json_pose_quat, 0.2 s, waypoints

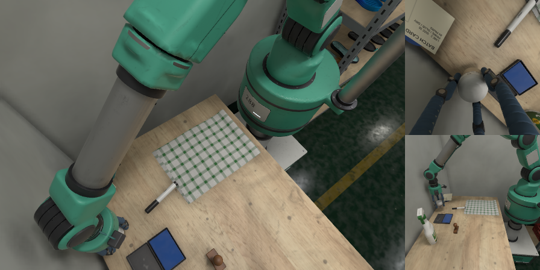R 824 123 67, 1 0 -100, -100 0 -1, 60. Camera 690 305 822, -31 -35 -88, -81 59 5
{"arm": {"position": [0.824, 0.123, 0.067], "rotation": [0.002, -0.707, 0.707, -0.003], "gripper": 0.060}}

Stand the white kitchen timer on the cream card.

{"arm": {"position": [0.824, 0.123, 0.107], "rotation": [0.000, -0.707, 0.707, -0.002], "gripper": 0.048}}
